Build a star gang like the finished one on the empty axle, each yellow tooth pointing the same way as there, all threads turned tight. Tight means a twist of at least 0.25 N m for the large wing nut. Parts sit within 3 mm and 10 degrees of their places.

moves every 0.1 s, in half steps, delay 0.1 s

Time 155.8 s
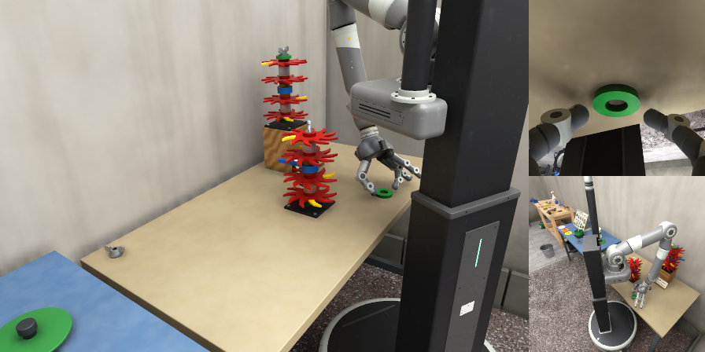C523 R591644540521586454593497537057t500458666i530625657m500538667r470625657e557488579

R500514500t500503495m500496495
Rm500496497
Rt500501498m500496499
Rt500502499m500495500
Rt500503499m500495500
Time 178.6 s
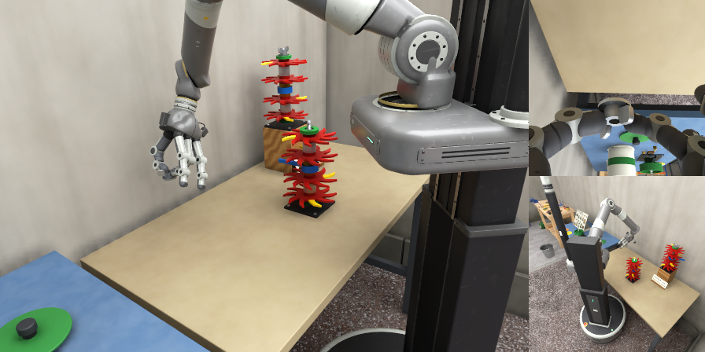C523 R435596488475587456584497446017t500477658i530596676m500517660r470594677e490470455

R570440531499456498500
R569442529499456498500
R572444530499454498500
R573448532499454498500
R574452531498454496500
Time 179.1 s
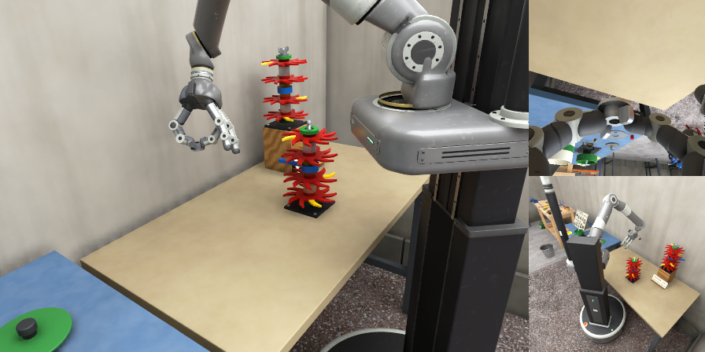C523 R455580497495587451599497486017t500477658i530596676m500517660r470594677e499460464

R579456531498456496500
R580460533499456498500
R582466534499456498500
R585472535499456498500
R587476534499456498500
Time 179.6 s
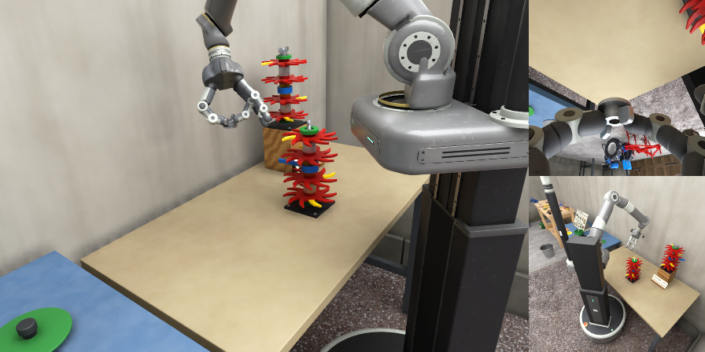C523 R478570506516587453596496527017t500477658i530596676m500517660r470594677e508453469

R590480535499458498500
R592488536499460498500
R592494536501462497500
R595502537501464497500
R595508537499466498500
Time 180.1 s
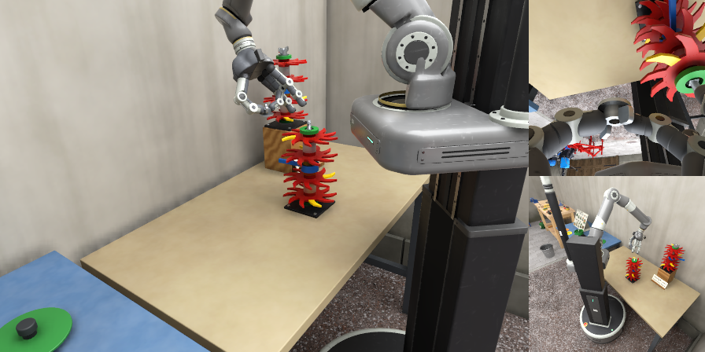C523 R504567516533587462580496560017t500477658i530596676m500517660r470594677e515448471

R592516536500470500500
R588520536502476499500
R574520529501482497500
R559516523501490497500
R541512516502496499500
